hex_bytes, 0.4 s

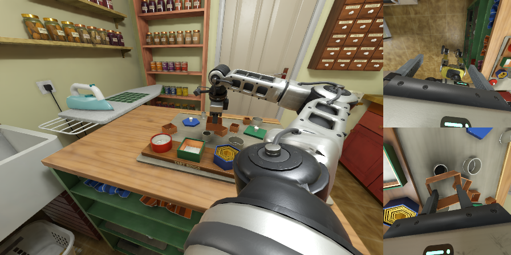R 106 263 522, 5 97 26, 19 -26 95, 44. L -367 -69 -69, 0 100 0, 51 0 86, 110. Base. Head -59 30. Camera 387, 0 49 87, 100 0 0

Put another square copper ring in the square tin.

A7A3E66C97FC7AF8F197A800800800800800800000800800800800800
